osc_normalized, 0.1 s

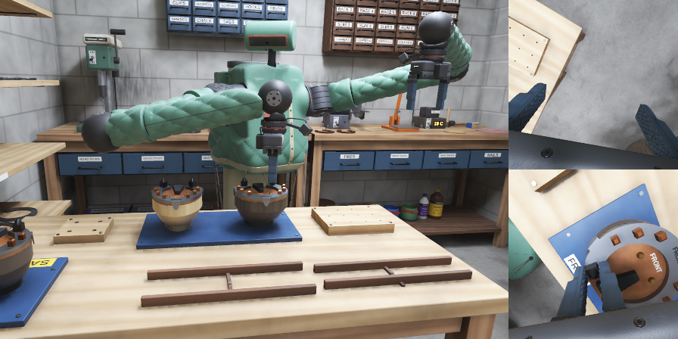R 660 -307 950, 0 1 -100, 85 -53 -1, 16. L 734 147 1141, 0 0 -100, 0 100 0, 110. Base. Camera 1479 -758 1198, -87 42 -24, 43 90 2

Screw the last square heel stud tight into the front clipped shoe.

[0.000, 0.000, 0.000, 0.000, 0.000, -0.328, 0.71, 0.000, 0.000, 0.000, 0.000, 0.000, 0.000, -1.00, 0.000, 0.000, 0.000]
